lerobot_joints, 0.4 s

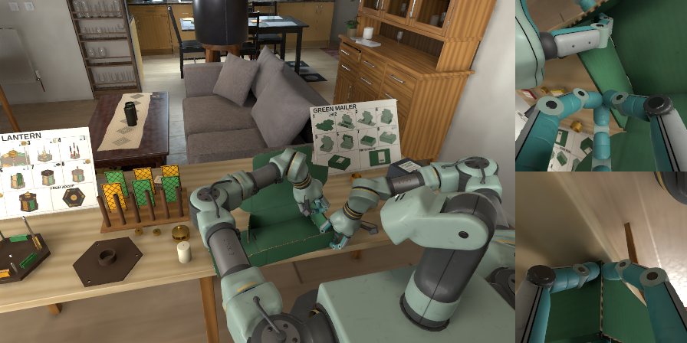R joints 100 35 -110 115 -118 70 120, 482 -101 820, 19 21 -96, -55 83 8, 4, tips 0 -11 142, 7 5 142, -10 6 142. L joints 92 16 -88 83 -102 74 145, 556 -77 904, 8 -49 -87, -14 85 -50, 1, tips 0 10 144, 6 -4 142, -7 -3 143. Torso joints 260. Base. Camera -199 310 1605, 81 -19 -56, -22 -98 1
{"right_j1.pos": 99.5, "right_j2.pos": 35.4, "right_j3.pos": -109.8, "right_j4.pos": 115.5, "right_j5.pos": -118.0, "right_j6.pos": 70.5, "right_j7.pos": 120.2, "right_grip.pos": 3, "right_thumb_x.pos": 0.0, "right_thumb_y.pos": -10.8, "right_thumb_z.pos": 141.7, "right_index_x.pos": 7.3, "right_index_y.pos": 4.7, "right_index_z.pos": 142.4, "right_middle_x.pos": -9.5, "right_middle_y.pos": 5.6, "right_middle_z.pos": 141.6, "left_j1.pos": 92.1, "left_j2.pos": 15.5, "left_j3.pos": -88.4, "left_j4.pos": 83.3, "left_j5.pos": -102.0, "left_j6.pos": 74.3, "left_j7.pos": 144.8, "left_grip.pos": 1, "left_thumb_x.pos": 0.0, "left_thumb_y.pos": 10.5, "left_thumb_z.pos": 143.6, "left_index_x.pos": 6.3, "left_index_y.pos": -3.6, "left_index_z.pos": 142.5, "left_middle_x.pos": -6.7, "left_middle_y.pos": -3.4, "left_middle_z.pos": 142.6, "t1.pos": 259.5, "forward.pos": 0.0, "left.pos": 0.0, "turn_left.pos": 0.0}

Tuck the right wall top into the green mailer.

{"right_j1.pos": 99.3, "right_j2.pos": 35.6, "right_j3.pos": -109.9, "right_j4.pos": 115.5, "right_j5.pos": -118.3, "right_j6.pos": 70.2, "right_j7.pos": 120.4, "right_grip.pos": 10, "right_thumb_x.pos": -2.0, "right_thumb_y.pos": 12.2, "right_thumb_z.pos": 124.7, "right_index_x.pos": -4.7, "right_index_y.pos": -11.3, "right_index_z.pos": 131.4, "right_middle_x.pos": 15.5, "right_middle_y.pos": -14.4, "right_middle_z.pos": 115.6, "left_j1.pos": 92.1, "left_j2.pos": 15.7, "left_j3.pos": -88.4, "left_j4.pos": 83.5, "left_j5.pos": -102.1, "left_j6.pos": 74.2, "left_j7.pos": 144.9, "left_grip.pos": 10, "left_thumb_x.pos": 0.0, "left_thumb_y.pos": 15.4, "left_thumb_z.pos": 146.5, "left_index_x.pos": 13.4, "left_index_y.pos": -7.3, "left_index_z.pos": 146.7, "left_middle_x.pos": -12.6, "left_middle_y.pos": -7.9, "left_middle_z.pos": 146.6, "t1.pos": 259.4, "forward.pos": 0.0, "left.pos": 0.0, "turn_left.pos": 0.0}
